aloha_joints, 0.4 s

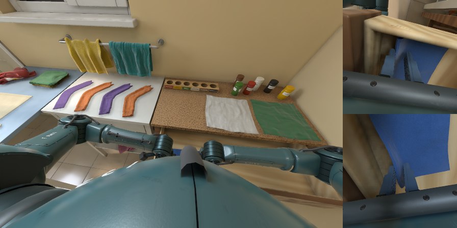R joints 51 37 -97 120 -133 82 -1, 275 -111 689, 1 -2 -100, 100 -1 1, 16. L joints 51 28 -97 116 48 -84 2, 270 59 691, 0 -1 -100, 100 0 0, 19. Torso joints 347. Base. Camera 106 11 1271, 64 9 -76, 14 -99 0
[0.889, 0.496, -1.687, 2.032, 0.833, -1.459, 0.040, 0.17, 0.890, 0.650, -1.691, 2.093, -2.323, 1.428, -0.022, 0.15, 0.347, 0.000, 0.000, 0.000]

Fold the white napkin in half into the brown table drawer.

[0.895, 0.498, -1.681, 2.045, 0.841, -1.469, 0.044, 0.20, 0.899, 0.653, -1.684, 2.108, -2.312, 1.440, -0.018, 0.20, 0.347, 0.000, 0.000, 0.000]
